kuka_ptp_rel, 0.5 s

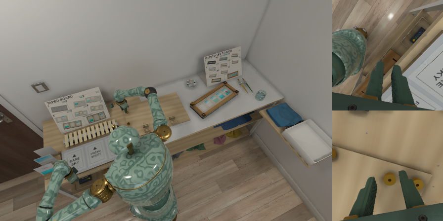R joints -59 147 50 78 137 -80 144, 594 -264 68, -2 0 -100, 100 5 -2, 36. L joints 78 82 -53 139 143 -127 13, 343 328 146, 0 0 -100, 100 2 0, 14. Torso joints 248. Base. Camera -325 152 1382, 40 -41 -82, -73 -69 -1

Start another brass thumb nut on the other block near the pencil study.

R: PTP_REL {A1 -0.80, A2 0.00, A3 0.55, A4 -0.59, A5 -0.45, A6 -0.10, A7 -0.13}
L: PTP_REL {A1 0.03, A2 0.01, A3 -0.02, A4 -0.10, A5 0.02, A6 -0.01, A7 -0.10}
